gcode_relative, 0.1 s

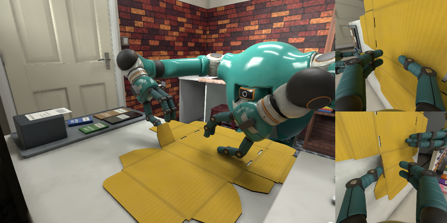R 634 -44 69, -3 70 -71, -3 71 70, 36, tips 0 -27 146, 12 26 146, -12 26 146. L 575 95 33, 3 -74 -68, -2 68 -74, 33, tips 0 25 144, 12 -26 146, -12 -26 146. Base. Camera 967 332 252, -65 -70 -30, -73 68 -2

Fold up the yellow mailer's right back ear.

T1 G91 G1 X-0.2 Y1.0 Z0.1 A0.0 B0.0 C0.0 S34.8
T2 G91 G1 X0.0 Y0.0 Z0.0 A0.0 B0.0 C0.0 S50.7
